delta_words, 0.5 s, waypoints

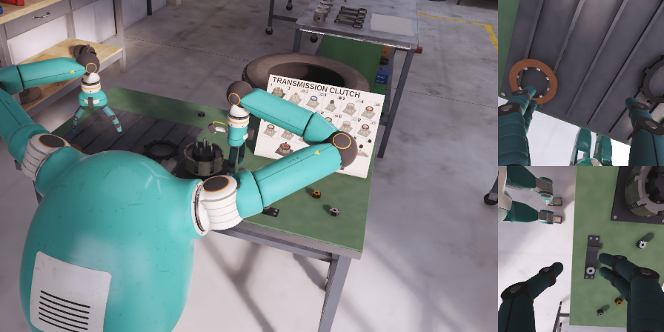R 20 775 1111, 0 100 1, 16 -1 99, 52, tips 0 -35 145, 12 34 146, -12 35 147. L -460 836 1373, 1 100 1, 99 -1 10, 126, tips 0 75 145, 12 -74 146, -12 -74 146. Base. Camera 945, 5 57 82, 100 -8 0

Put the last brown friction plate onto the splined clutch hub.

R right 0 tipaway 0 close 1t500500500i500501500m500500500 L left 122 down 32 near 15 tipaway 0i500500500m500500500 B500500500
